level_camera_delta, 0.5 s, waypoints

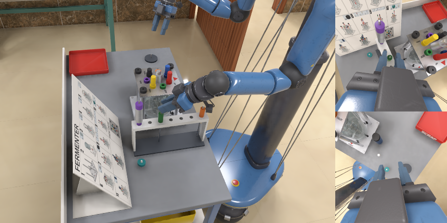R 8 731 1236, -25 90 -34, -81 0 59, 40. L 39 730 735, -67 70 23, 32 0 95, 25. Base. Camera 959, 5 72 70, 100 -7 0

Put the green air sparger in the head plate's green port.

R500500500500500500500 L489554504499499500500 B500500500
